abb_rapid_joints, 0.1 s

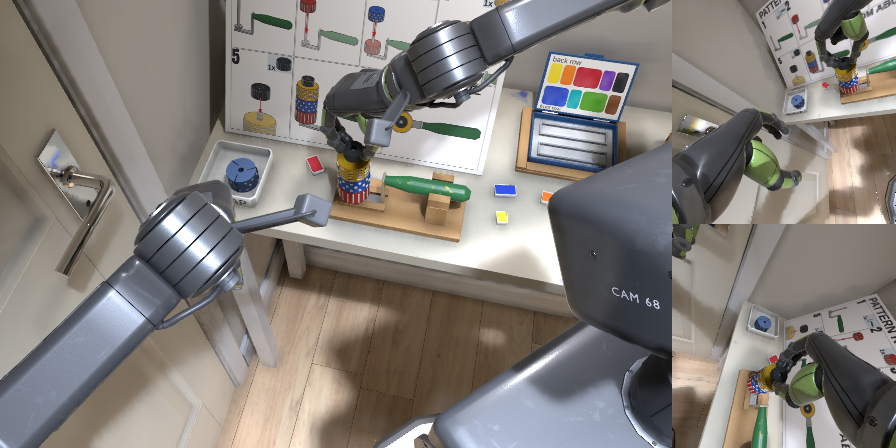R joints 115 31 -113 113 -109 55 -112, 477 -41 930, 0 -1 -100, 91 41 0, 18, tips 14 30 123, 24 64 125, 7 63 124, -9 40 59, -21 40 54. L joints 101 63 -82 135 -106 79 -120, 397 178 975, 0 0 -100, -97 26 0, 60, tips 15 -9 125, 24 -84 125, 6 -84 126, -10 -40 66, -21 -39 60. Torso joints 331. Base. Camera 39 235 1567, 46 -25 -85, -52 -85 -3
T_ROB_R: MoveAbsJ [115.4,30.8,-112.8,113.5,-108.9,54.5,-112.3], vmax, fine, tool0;
T_ROB_R: g_MoveTo 18.2;
T_ROB_R: Set_thumb [14.3,30.2,123.4];
T_ROB_R: Set_index [23.8,63.8,124.7];
T_ROB_R: Set_middle [7.0,62.9,124.4];
T_ROB_R: Set_ring [-9.4,39.8,59.5];
T_ROB_R: Set_little [-20.8,39.6,54.1];
T_ROB_L: MoveAbsJ [100.8,62.5,-82.3,135.1,-106.0,79.3,-120.3], vmax, fine, tool0;
T_ROB_L: g_MoveTo 59.9;
T_ROB_L: Set_thumb [15.2,-9.3,124.5];
T_ROB_L: Set_index [24.0,-84.1,125.5];
T_ROB_L: Set_middle [6.5,-84.1,125.8];
T_ROB_L: Set_ring [-9.7,-40.5,65.9];
T_ROB_L: Set_little [-21.0,-38.8,59.7];
Set_torso [331.4];
Set_base [0.0,0.0,0.0];

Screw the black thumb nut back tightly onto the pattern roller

T_ROB_R: MoveAbsJ [116.4,23.3,-112.2,112.8,-110.9,70.7,-84.5], vmax, fine, tool0;
T_ROB_R: g_MoveTo 3.6;
T_ROB_R: Set_thumb [17.3,49.7,116.9];
T_ROB_R: Set_index [21.8,54.3,121.7];
T_ROB_R: Set_middle [5.9,53.4,120.4];
T_ROB_R: Set_ring [-9.5,40.4,57.7];
T_ROB_R: Set_little [-20.7,40.0,52.1];
T_ROB_L: MoveAbsJ [100.8,62.5,-82.3,135.1,-106.0,79.2,-120.4], vmax, fine, tool0;
T_ROB_L: g_MoveTo 59.8;
T_ROB_L: Set_thumb [15.3,-9.3,124.5];
T_ROB_L: Set_index [24.1,-84.9,125.4];
T_ROB_L: Set_middle [6.5,-83.9,125.8];
T_ROB_L: Set_ring [-9.7,-40.5,65.4];
T_ROB_L: Set_little [-20.8,-38.7,59.8];
